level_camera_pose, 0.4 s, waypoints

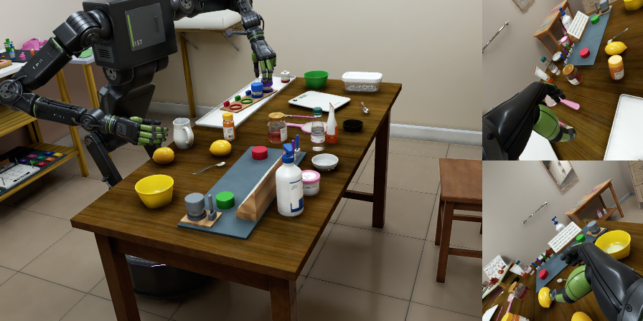R -314 601 1482, 88 26 39, 40 0 -92, 66, tips 15 6 125, 21 87 126, 4 88 125, -12 88 122, -27 87 110. L 31 583 1871, -2 100 0, -41 -1 91, 66, tips 15 -6 125, 24 -87 125, 6 -87 125, -10 -40 66, -22 -39 59. Base. Camera 1514, -4 45 89, 100 9 0
R422650620588526539540500408066t500500500i500500500m500500500r500500500l500500500 L508646718498600500459499591066t500500500i500500500m500500500r500500500l500500500 B500500500

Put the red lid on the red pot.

Rr500501500l499503499 L504647677499600501462499593066
